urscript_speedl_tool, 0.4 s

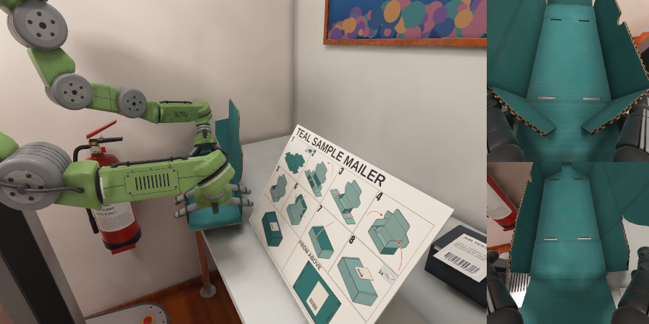R -114 442 678, -13 74 66, 98 1 19, 126, tips 19 -101 127, 18 102 129, -18 102 129, -18 -102 129. L -164 470 962, 11 73 -67, -98 -2 -18, 126, tips 18 93 135, 18 -91 136, -18 -86 139, -18 80 141. Base. Camera 490, -3 42 91, 100 7 0

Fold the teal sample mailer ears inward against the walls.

speedl(in_tool([0.000, -0.001, 0.025, 0.00, 0.00, 0.00]), a=5) # right
rq_move(0) # right
set_thumb([0.000, 0.000, 0.000]) # right
set_index([0.000, 0.000, 0.000]) # right
set_middle([0.000, 0.000, 0.000]) # right
set_ring([0.000, 0.000, 0.000]) # right
speedl(in_tool([0.000, 0.000, 0.000, 0.00, 0.00, 0.00]), a=5) # left
rq_move(0) # left
set_thumb([0.000, -0.003, 0.000]) # left
set_index([0.000, 0.000, 0.000]) # left
set_middle([0.000, 0.000, 0.000]) # left
set_ring([0.000, 0.004, -0.002]) # left
set_base([0.000, 0.000, 0.000])
